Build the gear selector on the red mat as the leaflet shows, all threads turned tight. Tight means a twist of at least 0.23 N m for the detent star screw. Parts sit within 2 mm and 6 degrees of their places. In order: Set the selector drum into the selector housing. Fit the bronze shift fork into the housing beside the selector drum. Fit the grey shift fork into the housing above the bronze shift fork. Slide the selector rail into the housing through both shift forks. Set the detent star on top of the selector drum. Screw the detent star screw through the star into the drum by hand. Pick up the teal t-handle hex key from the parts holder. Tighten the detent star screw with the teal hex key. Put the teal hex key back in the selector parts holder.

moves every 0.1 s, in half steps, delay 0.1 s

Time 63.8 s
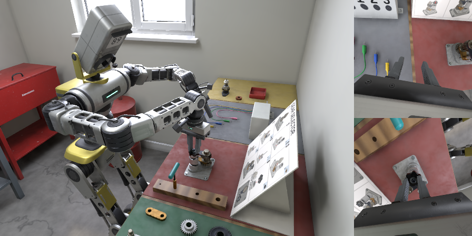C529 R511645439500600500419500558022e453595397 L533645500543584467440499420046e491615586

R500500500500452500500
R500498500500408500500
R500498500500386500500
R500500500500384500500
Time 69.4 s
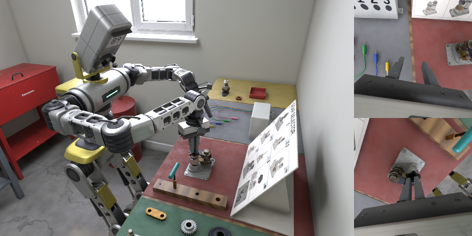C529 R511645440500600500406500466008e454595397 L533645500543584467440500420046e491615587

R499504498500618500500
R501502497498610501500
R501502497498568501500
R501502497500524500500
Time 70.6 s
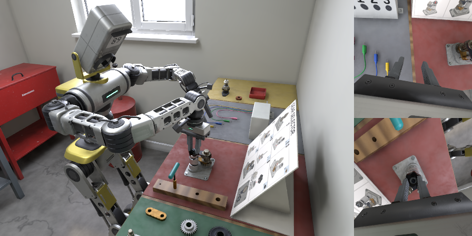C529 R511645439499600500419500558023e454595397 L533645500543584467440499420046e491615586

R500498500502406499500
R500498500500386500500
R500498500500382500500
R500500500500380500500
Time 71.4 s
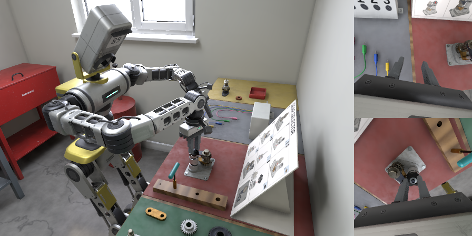C529 R511645439500600501434500425023e453596397 L533645500543584467440499420046e491615587

R500500500502382499500
R500500500502380499500
R500500500500380500500
R500500500500380500500
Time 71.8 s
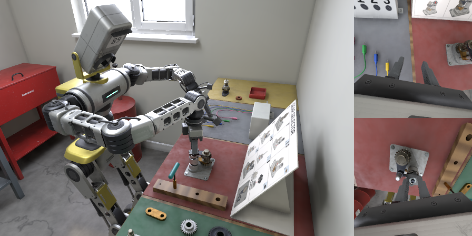C529 R511645439499600501517501401023e453596397 L533645500543584467440499420046e491615587

R500500500502380499500
R500500500502382499500
R500500500500382500500
R500500500500380500500
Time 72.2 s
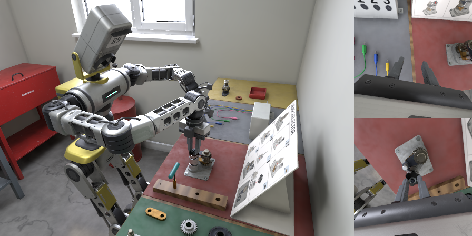C529 R511645439499600501587501451023e454596397 L533645500543584467440499420046e491615587

R500500500502380499500
R500500500502382499500
R500500500500382500500
R500500500500380500500
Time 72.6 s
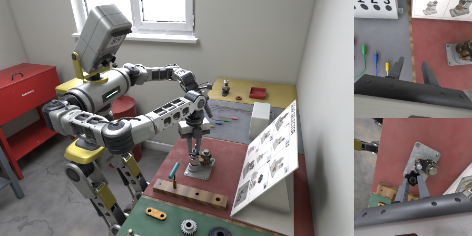C529 R511645439499600500593500537023e454596397 L533645500543584467440499420046e491615587

R500500500500380500500
R500500500502380499500
R500500500502380499500
R500500500500382500500
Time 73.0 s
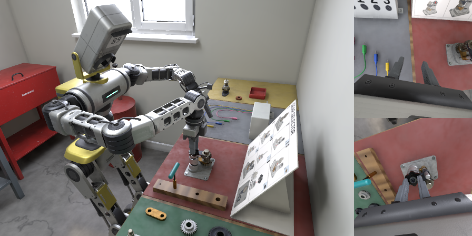C529 R511645439499600500529500596023e454597397 L533645500543584467440499420046e491615587

R500500500500390500500
R500500500500430500500
R500500500500474500477
hold
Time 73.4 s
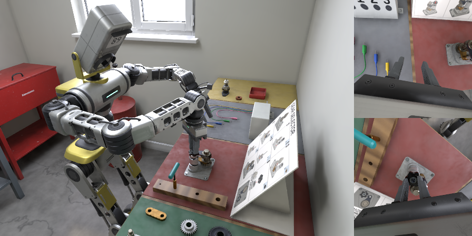C529 R511645439500600500457500590023e454597397 L533645500543584467440499420046e491615587

hold
hold
R500500500500508500500
R500502500500550500500
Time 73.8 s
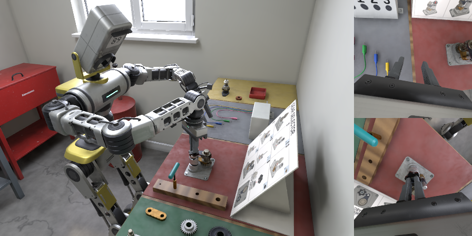C529 R511645439500600500456500590008e454597397 L533645500543584467440499420046e491615587

R500502500500594500500
R502502499500614500500
R502502499500618500500
R500502500500620500500
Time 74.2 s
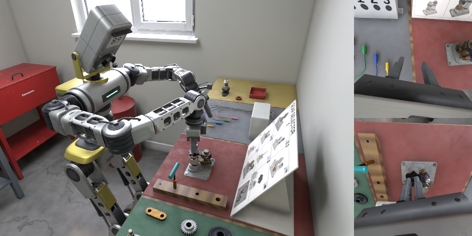C529 R511645439499600500522500597008e454597397 L533645500543584467440499420046e491615587

R500502500500620500500
R500502500500620500500
R500502500500620500500
R500502500500620500500
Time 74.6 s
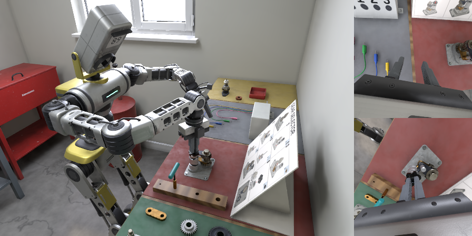C529 R511645439500600500590500543008e454597397 L533645500543584467440499420046e491615587

R502502499498620501500
R502502499499618503500
R500502500500618500500
R500502500500620500500
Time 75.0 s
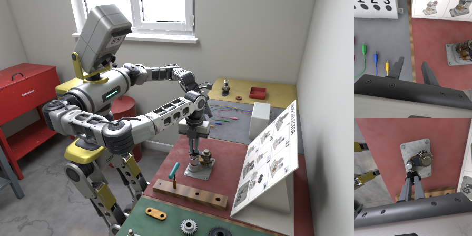C529 R511645439499600500591501458008e454597397 L533645500543584467440499420046e491615587

R500502500500620500500
R502502499498620501500
R502502499498620501500
R502502499500620500500e500490500
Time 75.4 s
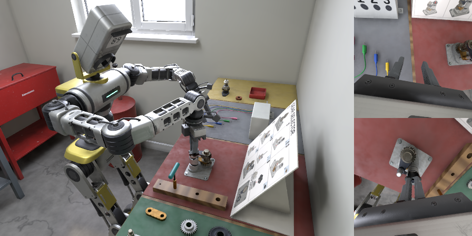C529 R511645439499600500524501403008e454597397 L533645500543584467440499420046e491615587

R502502499500618500500
R502502499498618501500
R502502499498620501500
R502504499498620501500
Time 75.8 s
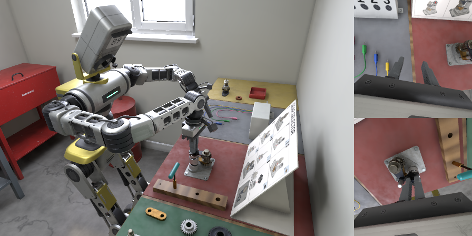C529 R511645440499600501440500420008e453595397 L533645500543584467440499420046e491616586

R500504500498620501500
R500504500498620501500
R502504499500620500500
R502502499500620500500
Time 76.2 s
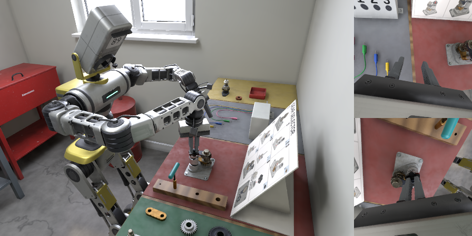C529 R511645440500600500400500497008e453595397 L533645500543584467440499420046e491616586

R502502499498610501500
R502502499498570501500
R502502499500526500500
hold
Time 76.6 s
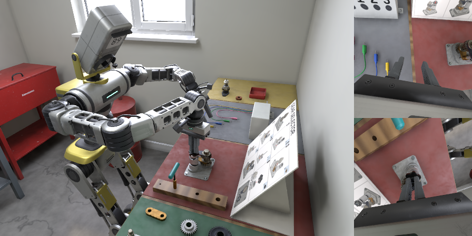C529 R511645440499600500418499558008e454594397 L533645500543584467440499420046e491616586

hold
R500502500499500498514
hold
hold
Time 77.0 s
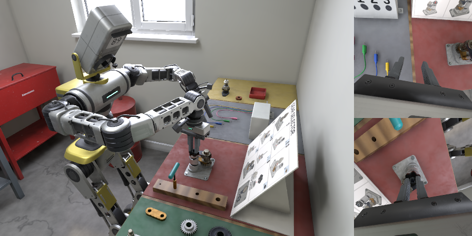C529 R511645440500600500419500559023e453594397 L533645500543584467440499420046e491616586

R500502500
R500500500500490500500
R500500500500450500500
R500498500500406500500
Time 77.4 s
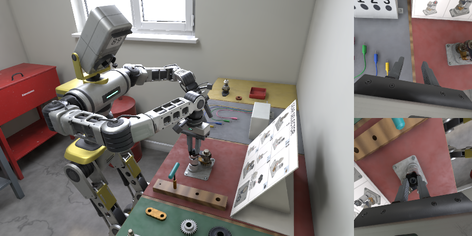C529 R511645439500600500415500552022e453595397 L533645500543584467440499420046e491616586

R500498500500386500500
R500498500500382500500
R500500500500380500500
R500500500500380500500
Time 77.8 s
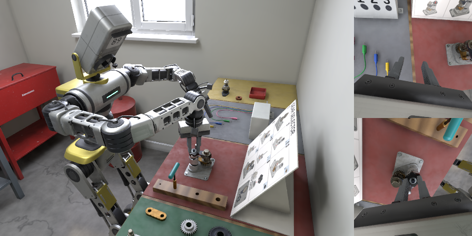C529 R511645439500600500404500471022e453595397 L533645500543584467440499420046e491616586

R500500500500380500500
R501500502502380499500
R501500502502382499500
R500500500500382500500
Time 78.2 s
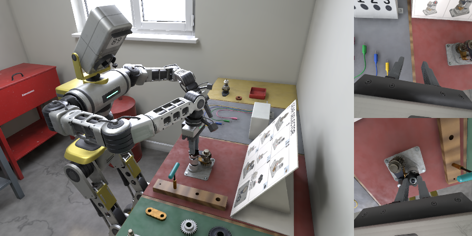C529 R511645440500600501462500407022e453596397 L533645500543584467440499420046e491616586

R499500498500380500500
R500500500500380500500
R500500500500382500500
R500500500500382500500
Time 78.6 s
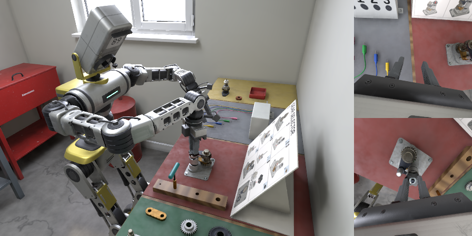C529 R511645439500600500548500412022e453596397 L533645500543584467440499420046e491616586

R500500500500380500500
R500500500500380500500
R500500500500380500500
R500500500503382501500
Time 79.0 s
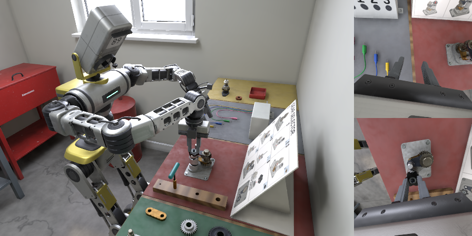C529 R511645439500600500598500482022e454596397 L533645500543584467440499420046e491616586

R500500500501382502500
R500500500500380500500
R500500500502380499500
R500500500502382499500
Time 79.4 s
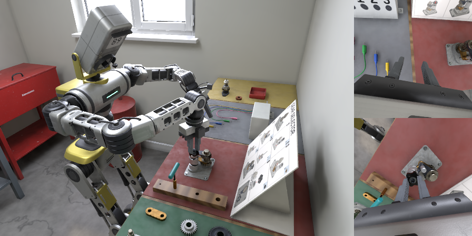C529 R511645440499600500575500566022e454596397 L533645500543584467440499420046e491616586

R500502500500382500500
R500500500500380500500
R500500500500380500500
R500500500500388500500
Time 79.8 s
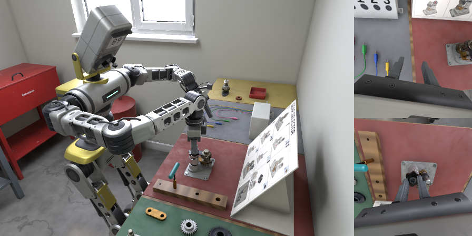C529 R511645440499600500497500600022e454597397 L533645500543584467440499420046e491616586

R500500500500430500500
R500500500500476500477
hold
R500502500500500500500
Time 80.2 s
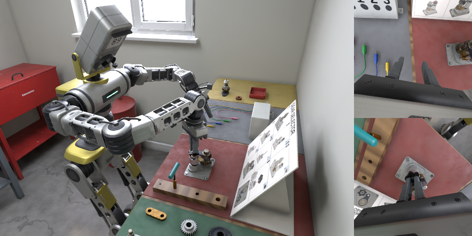C529 R511645439499600500456500590008e454597397 L533645500543584467440499420046e491616586

hold
R500502500500508500500
R500502500500550500500
R500502500500594500500
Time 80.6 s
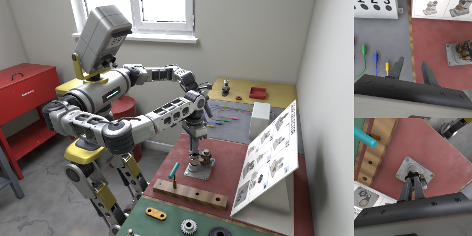C529 R511645440500600500462500592008e454597397 L533645500543584467440499420046e491616586

R500502500500616500500
R500504500500618500500
R500504500500618500500
R500504500498620501500
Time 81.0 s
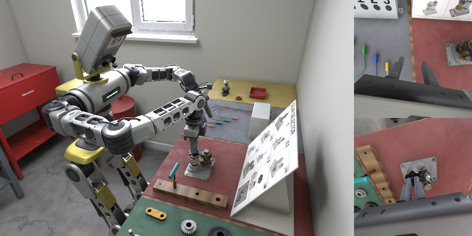C529 R511645439500600500544500590008e454597397 L533645500543584467440499420046e491616586

R500504500498620501500
R500504500500620500500
R500504500500620500500
R500504500500618500500
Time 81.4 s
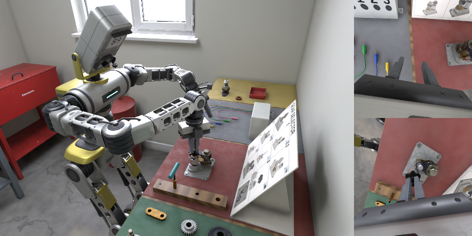C529 R511645439500600500598500522008e454597397 L533645500543584467440499420046e491616586

R500504500500618500500
R501504502500620500500
R501504502498620501500
R503504501498620501500
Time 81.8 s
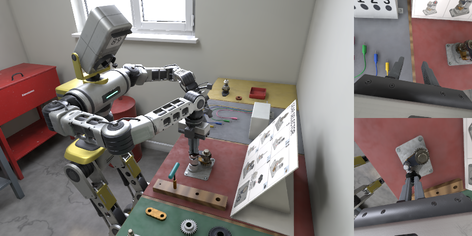C529 R511645439500600500578500438008e453597396 L533645500543584467440500420046e491616586

R502504499500620500500
R502504499500618500500
R502504499500618500500
R502504499500620500500
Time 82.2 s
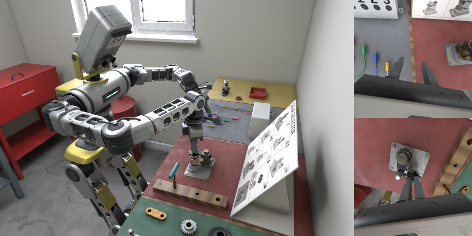C529 R511645439499600501502501400008e453597397 L533645500543584467440500420046e491616586

R502504499500620500500
R502504499498620501500
R502504499498620501500
R502504499498620501500
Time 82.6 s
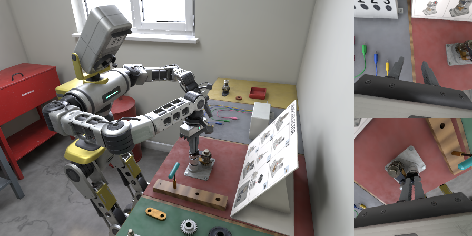C529 R511645440500600500423500436008e453597397 L533645500543584467440499420046e491616586

R502504499500620500500
R502504499500620500500
R502504499498618501500e497492499
R502504499498610501500
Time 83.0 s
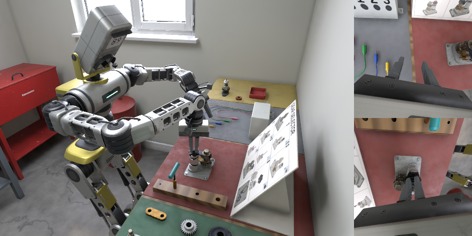C529 R511645440500600500402500520008e453596397 L533645500543584467440499420046e491616586

R502504499500570500500
R502504499500526500500
hold
hold
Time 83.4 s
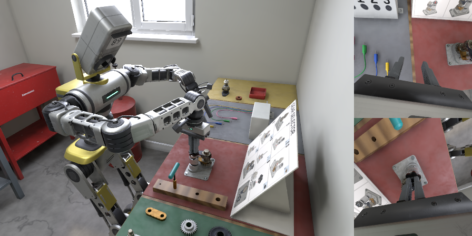C529 R511645440500600500419500559008e454595397 L533645500543584467440499420046e491616586

R502504499500500500515
hold
hold
hold
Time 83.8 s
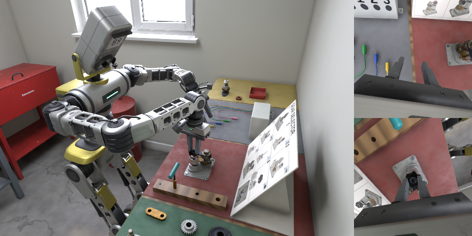C529 R511646439500600500419500559023e454595397 L533645500543584467440499420046e491616586

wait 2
R500498500
R498488501
R497478499500496500500
R496470493500484500500
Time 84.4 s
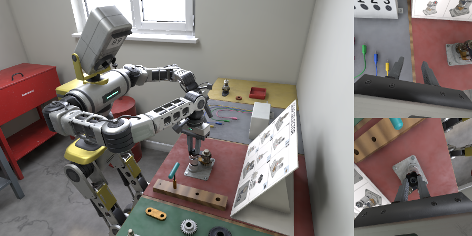C529 R511645439500600500419500559023e453595397 L533645500543584467440499420046e491616586

R493468488500466500509
R491472485500448500500
R490478483500436500500
R489482481500430500500
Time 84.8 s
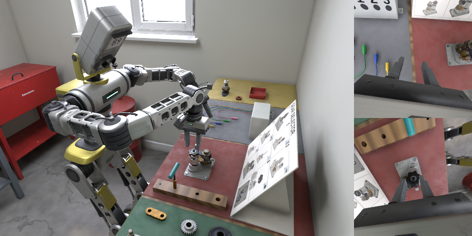C529 R510638437500600500407500538032e452592395 L533645500543584467440499420046e491616586

R488486479500426500500
R488488479500426500500
R486488480500426500500
R485488479500426500500
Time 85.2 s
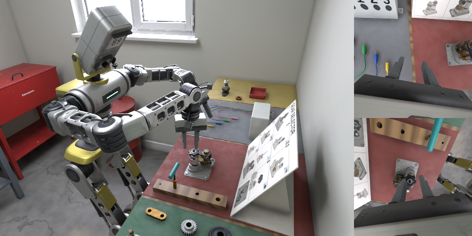C529 R507635433500600500401500485032e449591392 L533645500543584467440499420046e491616586

R485490479500426500500
R486492476500428500500
R486494476501426502500
R486494476501426502500
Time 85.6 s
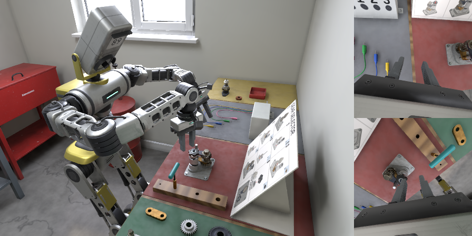C529 R504633428500600500424500435032e446591387 L533645500543584467440499420046e491616586

R484494477500426500500
R484496477500426500500
R486496476500426500500
R486498476500426500500
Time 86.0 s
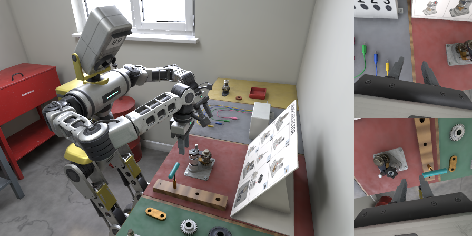C529 R501631423500600500470500405032e442592384 L533645500543584467440499420046e491616586

R484498477500426500500
R484500477500426500500
R487502478500426500500
R487504478500428500500
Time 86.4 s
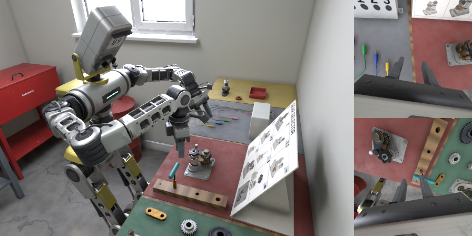C529 R497631418500600500525500403032e438593380 L533645500543584467440499420046e491616586

R487504478500426500500
R487506478500426500500
R488508479500430500500
R487512482500440500500
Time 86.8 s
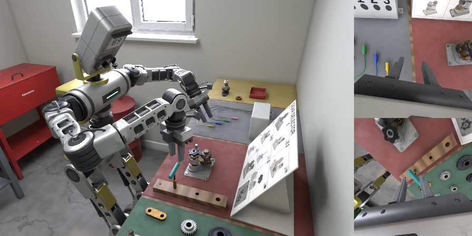C529 R494632413500600500572500430032e434594377 L533645500543584467440499420046e491616586

R489516486501450502500
R494518490501468502500
R497518495500484500500
R498512497500494500500
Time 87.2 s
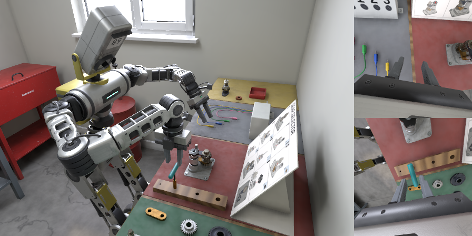C529 R492635410499600500592501461032e432596375 L533645500543584467440499420046e491616586

R499504498500498500500
hold
hold
R500508500
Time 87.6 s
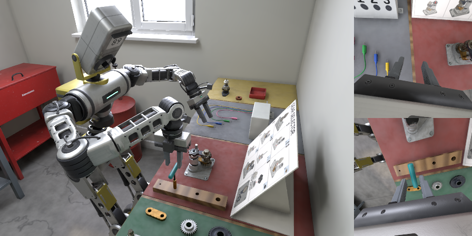C529 R492637410499600500593501464032e431597374 L533645500543584467440499420046e491616586

R500520500
R499536498
R499546498
R500548500
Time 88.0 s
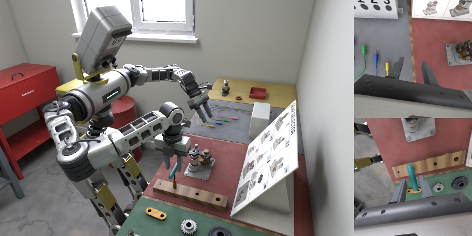C529 R492642410499600500593501464032e431599374 L533645500543584467440499420046e491616586

R500542500e496514498
R500536500e493508497
R500532500
R500526500
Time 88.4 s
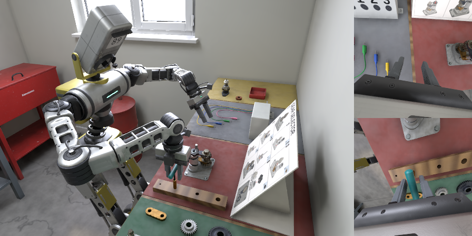C529 R492651409499600500593501464032e430602374 L533645500543584467440500420046e491615586

R500518500
R500508500
hold
hold
